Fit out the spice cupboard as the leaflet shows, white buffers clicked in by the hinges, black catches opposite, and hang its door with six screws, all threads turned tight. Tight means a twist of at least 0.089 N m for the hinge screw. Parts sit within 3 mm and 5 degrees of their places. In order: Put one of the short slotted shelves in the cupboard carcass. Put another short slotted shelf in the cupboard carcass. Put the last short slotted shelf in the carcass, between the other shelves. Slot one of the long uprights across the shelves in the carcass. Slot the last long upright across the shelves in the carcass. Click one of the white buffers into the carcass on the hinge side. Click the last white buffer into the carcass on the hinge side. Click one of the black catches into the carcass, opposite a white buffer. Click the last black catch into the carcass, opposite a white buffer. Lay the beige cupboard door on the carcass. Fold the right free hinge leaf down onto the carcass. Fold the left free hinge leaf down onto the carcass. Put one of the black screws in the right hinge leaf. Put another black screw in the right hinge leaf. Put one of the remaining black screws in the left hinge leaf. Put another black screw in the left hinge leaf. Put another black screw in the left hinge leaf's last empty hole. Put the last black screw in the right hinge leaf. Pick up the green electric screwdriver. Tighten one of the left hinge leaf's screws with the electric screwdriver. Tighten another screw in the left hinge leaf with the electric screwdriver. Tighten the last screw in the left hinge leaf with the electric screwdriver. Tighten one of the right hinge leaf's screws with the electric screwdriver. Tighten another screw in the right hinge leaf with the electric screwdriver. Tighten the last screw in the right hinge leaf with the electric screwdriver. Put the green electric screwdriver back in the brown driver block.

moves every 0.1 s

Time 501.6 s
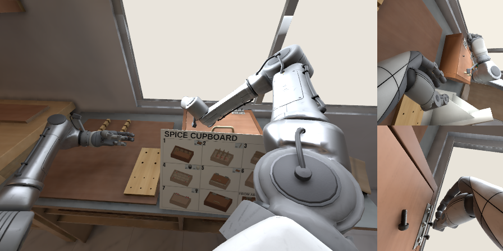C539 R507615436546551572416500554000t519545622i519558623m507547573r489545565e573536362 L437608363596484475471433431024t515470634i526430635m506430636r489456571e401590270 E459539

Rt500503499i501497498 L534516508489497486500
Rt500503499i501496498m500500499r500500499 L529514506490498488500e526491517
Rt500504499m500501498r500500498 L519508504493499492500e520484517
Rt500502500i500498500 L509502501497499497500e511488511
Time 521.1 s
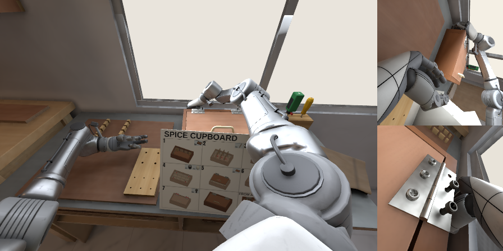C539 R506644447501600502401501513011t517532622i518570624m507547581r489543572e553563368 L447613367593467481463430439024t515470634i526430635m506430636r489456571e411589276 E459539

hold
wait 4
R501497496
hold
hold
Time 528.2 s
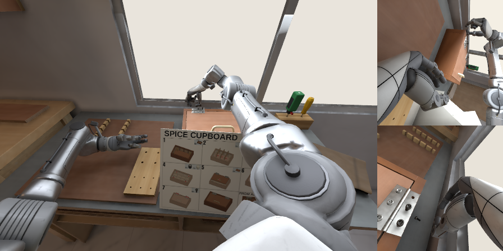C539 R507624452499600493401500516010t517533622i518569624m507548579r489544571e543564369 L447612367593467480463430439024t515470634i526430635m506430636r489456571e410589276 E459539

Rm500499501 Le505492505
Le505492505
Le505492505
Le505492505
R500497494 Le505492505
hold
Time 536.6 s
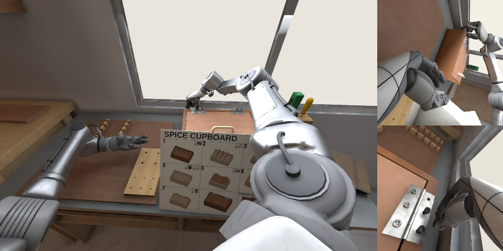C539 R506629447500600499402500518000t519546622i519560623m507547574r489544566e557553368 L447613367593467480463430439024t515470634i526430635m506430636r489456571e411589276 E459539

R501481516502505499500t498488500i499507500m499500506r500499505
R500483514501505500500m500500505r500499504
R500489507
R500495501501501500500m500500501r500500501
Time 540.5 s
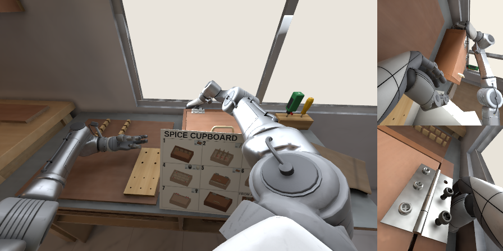C539 R504644444498599488401500515006t517535622i518567624m507547580r489543571e547570368 L447613367593467480463430439024t515470634i526430635m506430636r489456571e411589276 E459539

R500497495
hold
hold
R500499494
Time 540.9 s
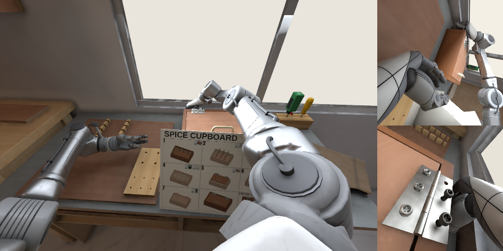C539 R504644443498599488401500515006t517535622i518567624m507547580r489543571e547569368 L447613367593467480463430439024t515470634i526430635m506430636r489456571e411589276 E459539

R500500493
R500501493
R500502494
hold
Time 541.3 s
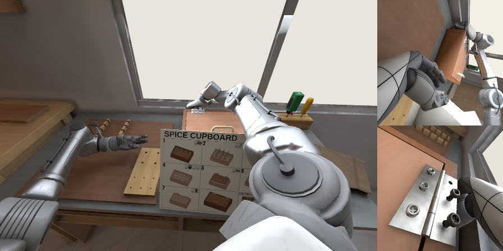C539 R504645442498599488401500515006t517535622i518567624m507547580r489543571e549567368 L447613367593467480463430439024t515470634i526430635m506430636r489456571e411589276 E459539

R500500496
hold
hold
hold
Rt500503500i500497500
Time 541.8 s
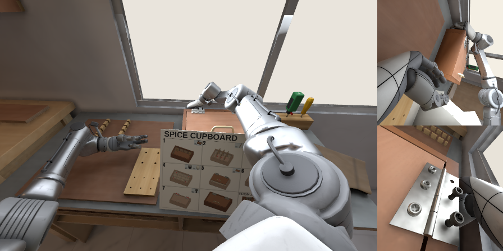C539 R504645442498599488401500515006t517535622i518567624m507547580r489543571e549568368 L447613367593467480463430439024t515470634i526430635m506430636r489456571e411589276 E459539

Rt501504500i501496500
hold
Rt501504500i501496500
Rt501504500i500496500
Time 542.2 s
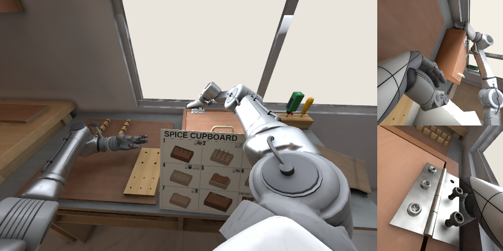C539 R504645442498599488401500515000t518539622i519563624m507547580r489543571e549568368 L447613367593467480463430439024t515470634i526430635m506430636r489456571e411589276 E459539

Rt501504500i500496500
Rt501504501i500496500
Rt500501500i500499499
Rt500504498i501495497m500500498r500500498
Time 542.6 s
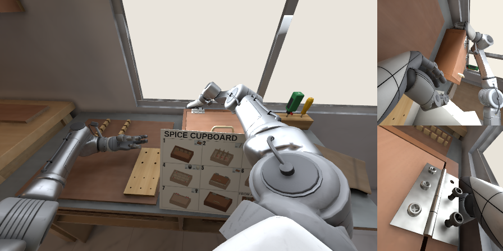C539 R504645442498599488401500515000t518541623i519561624m507547580r489543571e549568368 L447613367593467481463430439024t515470634i526430635m506430636r489456571e411589276 E459539

Rm500500496r500500497
Rt501505498i501495498r500500497
Rt500505498m500500497r500500497
Rt500505498m500500497r500500497
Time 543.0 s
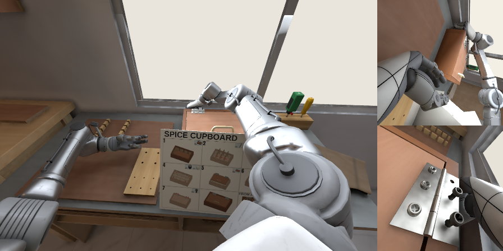C539 R504645442498599488401500515000t518541622i520560623m507547575r489543567e549568368 L447613367593467480463430439024t515470634i526430635m506430636r489456571e411589276 E459539

Rm500500497r500500497
Rm500500497r500501497
Rm500500497r500501497
hold
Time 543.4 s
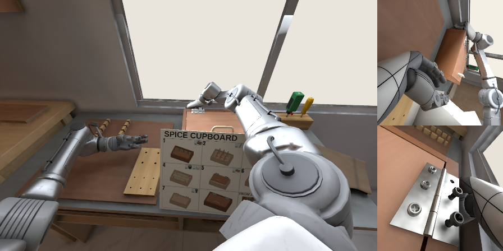C539 R504645442498599488401500515000t518541622i520560623m507547571r489544563e549568368 L447613367593467480463430439024t515470634i526430635m506430636r489456571e411589276 E459539

Rm500501498r500501498
hold
hold
R501497497
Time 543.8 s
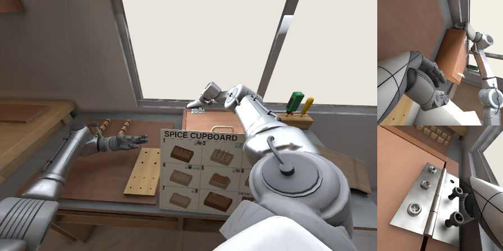C539 R504645442498599488401500515000t518541622i520560623m507548570r489545562e549568368 L447613367593467480463430439024t515470634i526430635m506430636r489456571e411589276 E459539

hold
R500496496
R500496496
R500494496
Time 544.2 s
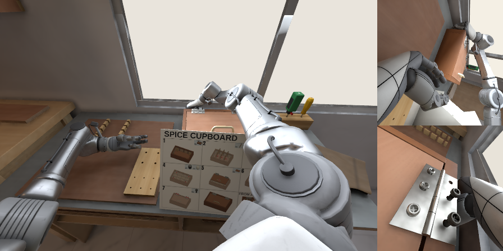C539 R504644442498599488401500515000t518541622i520560623m507548570r489545562e549567368 L447613367593467480463430439024t515470634i526430635m506430636r489456571e411589276 E459539

R500494496
R500494497
hold
hold
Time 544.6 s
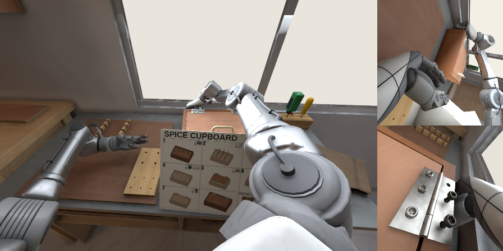C539 R504643442498599488401500515000t518541622i520560623m507548570r489545562e549566368 L447613367593467481463430439024t515470634i526430635m506430636r489456571e411589276 E459539

R500498496
hold
R500497496
hold
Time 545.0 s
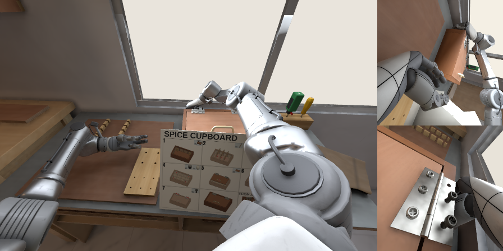C539 R504643442498599488401500515000t518541622i520560623m507548570r489545562e550566368 L447613367593467480463430439024t515470634i526430635m506430636r489456571e411589276 E459539

hold
R500486498
R500474500
R501467500
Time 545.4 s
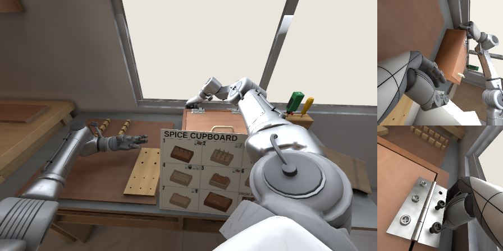C539 R504637443498599488401500515000t518541622i520560623m507548570r489545562e551562368 L447613367593467480463430439024t515470634i526430635m506430636r489456571e411589276 E459539

R501468499
R500469498
R500468498t501506498i500496499r500501500
R500465497
